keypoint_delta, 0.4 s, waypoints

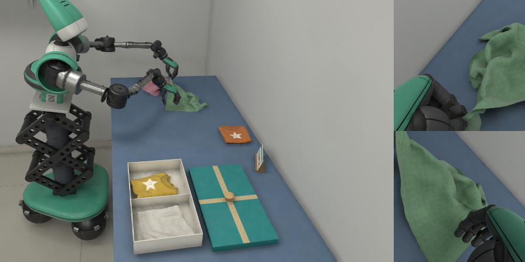R -99 941 1854, 0 100 0, 90 0 44, 48, tips 15 16 124, 21 78 125, 4 79 125, -13 79 121, -28 81 109. L -102 886 2080, 0 100 0, -99 0 11, 0, tips 14 -46 122, 22 -51 126, 5 -44 124, -12 -47 122, -28 -49 109. Base. Camera 990, 4 52 85, 100 -7 0

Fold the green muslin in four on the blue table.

R502528506504500502496500498t500500500i500500500m500500500r500500500l500500500 L500500500500500500500500500t507466478i496526487m500509495r500500500l500500500 B500500500
